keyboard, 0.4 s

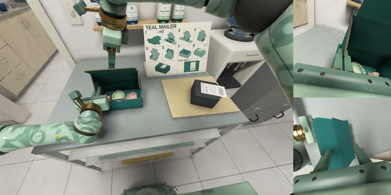R -129 209 364, -29 95 13, -11 -16 98, 62. L -226 353 341, -17 16 97, 98 -5 18, 2. Base. Head -8 50. Camera 455, 0 77 64, 100 0 0

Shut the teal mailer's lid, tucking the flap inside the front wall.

R> d2 f40 s16 k8 l1 L> f1 x2
